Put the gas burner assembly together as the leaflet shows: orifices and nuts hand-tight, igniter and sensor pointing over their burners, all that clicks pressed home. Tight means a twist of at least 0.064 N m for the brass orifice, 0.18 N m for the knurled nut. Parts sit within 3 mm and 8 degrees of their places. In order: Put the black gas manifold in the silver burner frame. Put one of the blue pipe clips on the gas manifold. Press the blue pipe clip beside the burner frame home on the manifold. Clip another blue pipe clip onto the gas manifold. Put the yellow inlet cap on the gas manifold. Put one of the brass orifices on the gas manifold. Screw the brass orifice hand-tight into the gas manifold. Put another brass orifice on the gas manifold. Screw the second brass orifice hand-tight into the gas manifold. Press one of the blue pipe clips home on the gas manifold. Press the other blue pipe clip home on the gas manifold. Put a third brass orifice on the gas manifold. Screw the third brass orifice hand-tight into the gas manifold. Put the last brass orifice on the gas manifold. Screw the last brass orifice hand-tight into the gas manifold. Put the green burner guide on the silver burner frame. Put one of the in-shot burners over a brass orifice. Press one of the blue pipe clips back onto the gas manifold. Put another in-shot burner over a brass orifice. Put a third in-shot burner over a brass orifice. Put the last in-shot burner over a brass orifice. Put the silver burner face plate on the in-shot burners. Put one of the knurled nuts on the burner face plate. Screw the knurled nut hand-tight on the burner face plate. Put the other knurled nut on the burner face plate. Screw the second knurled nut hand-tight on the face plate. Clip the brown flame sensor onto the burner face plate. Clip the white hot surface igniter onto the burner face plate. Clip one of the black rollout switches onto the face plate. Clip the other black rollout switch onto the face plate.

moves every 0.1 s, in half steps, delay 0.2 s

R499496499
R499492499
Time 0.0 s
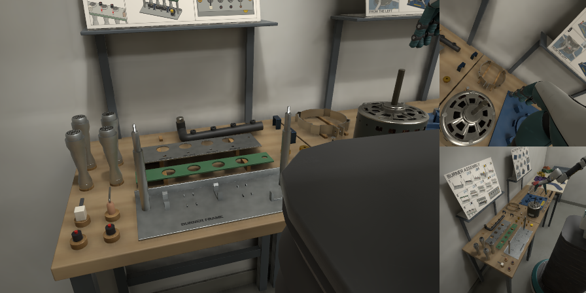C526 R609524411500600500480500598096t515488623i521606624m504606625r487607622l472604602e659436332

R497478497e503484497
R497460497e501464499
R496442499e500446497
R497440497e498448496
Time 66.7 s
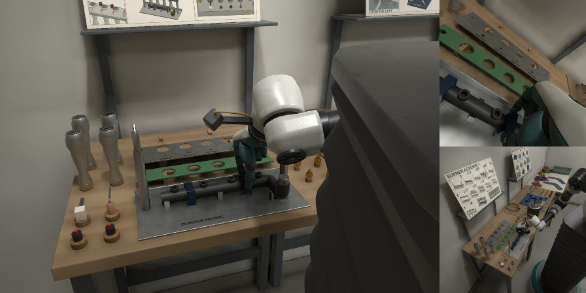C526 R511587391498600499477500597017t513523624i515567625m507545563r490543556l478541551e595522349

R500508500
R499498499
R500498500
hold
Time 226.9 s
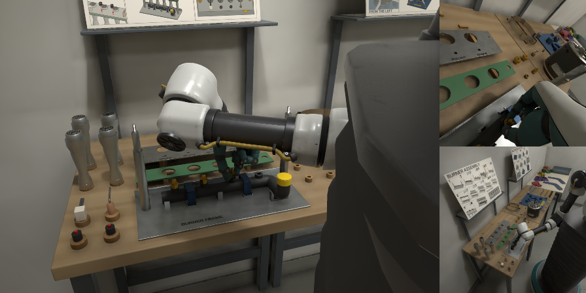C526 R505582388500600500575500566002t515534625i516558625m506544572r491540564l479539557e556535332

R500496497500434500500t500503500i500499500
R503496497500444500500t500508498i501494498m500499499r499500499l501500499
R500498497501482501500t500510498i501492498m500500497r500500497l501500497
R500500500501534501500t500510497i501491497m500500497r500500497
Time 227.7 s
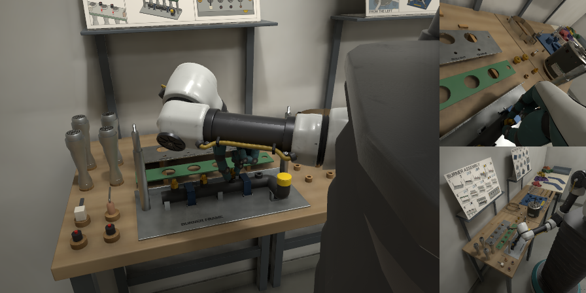C526 R505582388500600500579500561003t515533624i516558625m506544571r490540563l479540557e555535332

R501498499499434501500t500503499i500499500m500500502r500500502l500500502
R503496497500444500500t499506499i500497500
R500496497500482500500t500510498i501493498m500500498r500501499l500500499
R499498499500534500500t500514496i502489496m500500497r500500497l500500497
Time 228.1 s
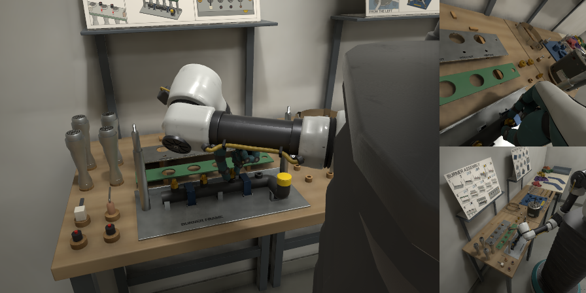C526 R505582389500600500564500577005t516532625i516560625m506544574r490540566l479540559e558535331

R499498499501566499500t499510497i501492497r500500498l501500498
R499496499501554499500t500502499i500498500m500500501r500500501l500500501
R501496499500518500500t501498500i499502500m500500502r500500502
R501496499500466500500t502496500i499504500r500500502
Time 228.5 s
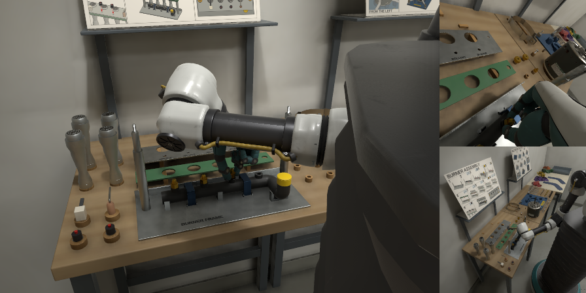C526 R505582388500600500579500561002t515534624i516558625m506544571r491540563l479540557e555535332

R501496499500434500500t500503500i500499500m500500502l500500501
R500498497500444500500t500508498i501494499m500500499r499500499l501500500
R500498497500482500500t500512497i502489497m500500497r500500497l501500497
R499498499500534500500t500512497i502490497r500500497
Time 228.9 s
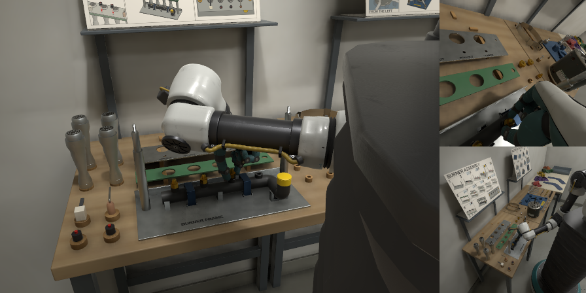C526 R505582389500600500564500577005t516532625i516560625m506544574r491540566l478540559e558535331

R499498499500566500500t500509498i501492498l500500499
R499496499500554500500t500503499i500498499m500500501r500500501l500500501
R501496499501518499500t501498500i499502500m500500502r500500502l500500502
R501496499500466500500t502496500i499504500
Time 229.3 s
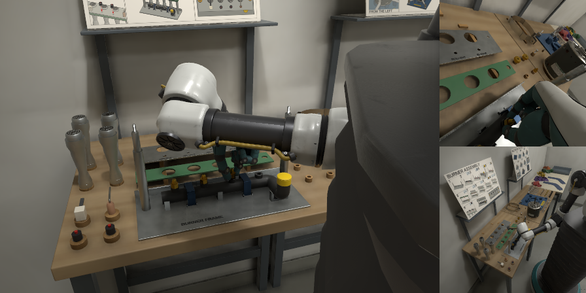C526 R505582388500600500579500561002t514534624i516558625m506544571r490540563l479540557e555535332

R500496497500434500500t501503499i500499500m500500502r500501502l500499502
R500498497500444500500t500509498i501494499m500499500r500501500l500500501
R500498497500482500500t500513497i501490497m500500497r500500497l500500497
R500498500500534500500t500512497i502490497m500500497l501500497
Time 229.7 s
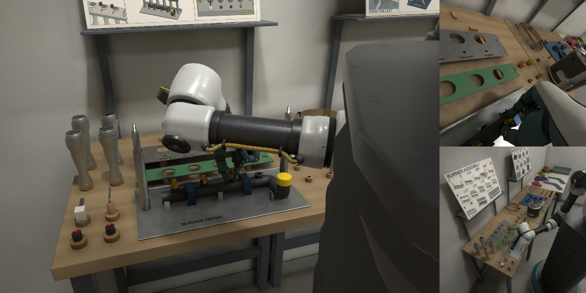C526 R505582389500600499563500577004t516532624i516560625m506544574r490540565l479539559e558535331

R500498500500566500500t500507498i501494498m500500498r500500498l501500499
R500498500501554499500t500502500i500499500m500499501r500500501l500500502
R500496497501518499500t501498500i499502500m500500502r500500502
R500496497500466500500t502497500i499504500m500500502
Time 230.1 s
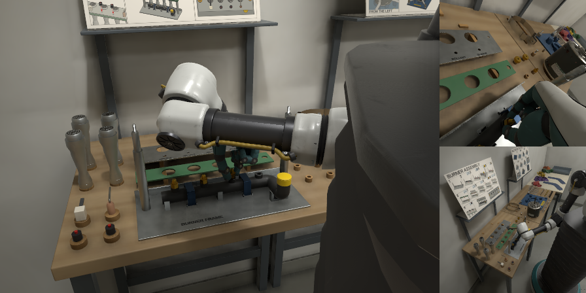C526 R505582389500600500579500561002t514534624i516558625m507544571r491540562l479539557e555535332

R500496497499434501500t500503499i500499500m500500502r499500503l500500502
R503498497500444500500t500508499i501494499m500500499r499500500l501500500
R501498499500482500500t500509498i501492498m500500497r500500498l501500497
R499498499500534500500t500509498i501493498l501500497
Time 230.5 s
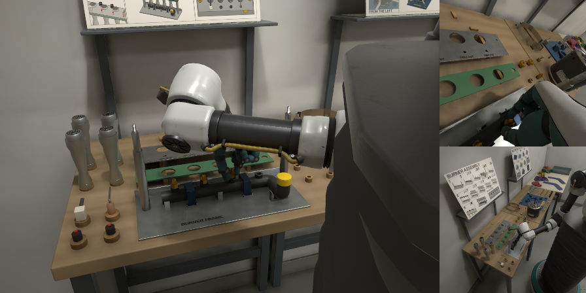C526 R505582389500600499563500577004t516532624i516560625m507543573r490540565l479539559e558535331

R499498499501566499500t500507498i501495498l500500499
R499498499501556499500t500502500i500499500m500500501r500500501l500500501
R501496499500518500500t501498500i500502500m500500502r499500502l500500502
R501496499500466500500t502496500i500503500
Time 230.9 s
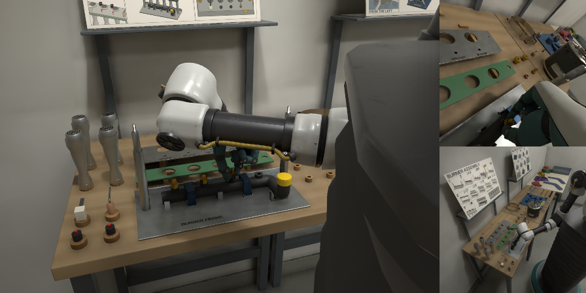C526 R505582388500600499575500566002t515534624i516559625m507544571r490540563l479539557e555535332

R501496499500434500500t500502499i500499500m499500502r500500502l500500502
R500498497500444500500t500506499i500497500l500500501
R500498497501482501500t500511498i501492498m500500499r500501499l500500499
R499498499501534501500t500514496i502489496m500500497r500500497l501500497
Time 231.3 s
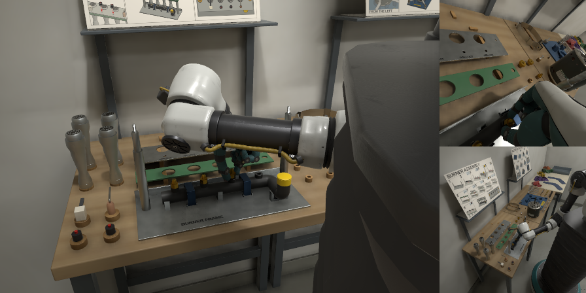C526 R505582389501600499564500577005t516532624i516560625m506543573r490540565l479539559e558535331

R499498499500566500500t500510497i501492497m500500498r500500498l501500498
R500496500499554499500t500502499i500498499m500500501r500500501l500500501
R500496500500518497500t501497500i499502500r500500502
R501496499500466500500t502496500i499504500m500500502r500500502
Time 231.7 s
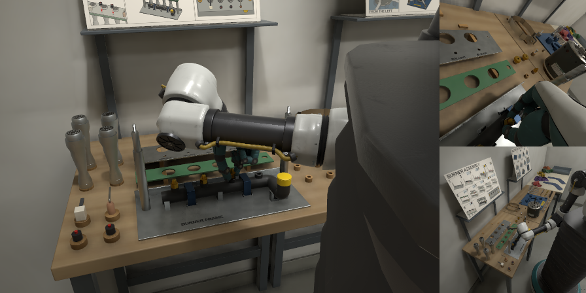C526 R505582388500600500579500561002t514534624i516559625m506544571r490540563l479539557e555535332

R500496497501434501500t501503499i500501500m500500502l500500501
R501498496500444500500t500508498i501495499m500500499r500501500l501500500
R500498497500482500500t500512497i501490497m500500497r500500497l501500497
R499498499500532500500t500512497i501490497
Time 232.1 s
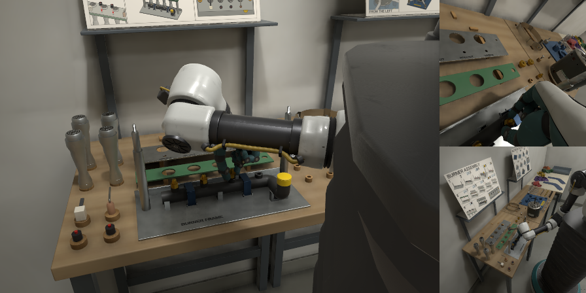C526 R505582389500600500564500577005t516532624i516560625m506544574r490540565l478539559e558535331

R500498500500566500500t500509498i501493498r500500498l501500499
R499496499501556499500t500502499i500498499m500500501r500500501l500500501
R501496499501524499500t501498500i500502500m500500502r500500502l500500502
Rt502498500i500502500
